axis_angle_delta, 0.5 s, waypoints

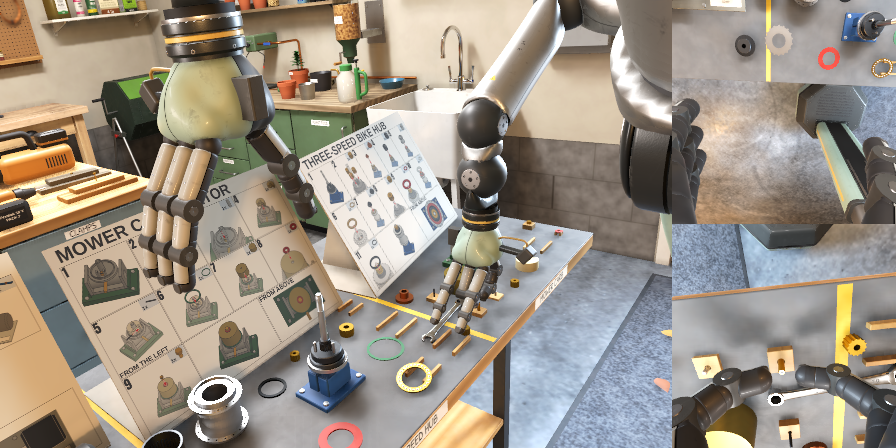R 429 -81 23, 0 5 -100, -1 100 5, 16, tips 0 -18 129, 23 102 129, 0 16 131, -23 102 129. L 386 398 360, -1 0 -100, 0 -100 0, 126, tips 0 76 145, 23 -74 147, 0 -74 147, -23 -74 147. Base. Camera 23 641 535, 66 -65 -39, -73 -68 -11

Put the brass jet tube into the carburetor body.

right position: 0.0 0.0 -0.3; rotation: -0.16 -0.96 0.24 0.2; gripper: 1.1; thumb: 0.0 0.4 0.0; index: 0.0 0.0 0.0; middle: 0.0 -0.4 0.0; ring: 0.0 0.0 0.0
left position: 0.0 0.0 0.0; rotation: -0.92 -0.38 0.08 0.1
base: 0.0 0.0 0.0
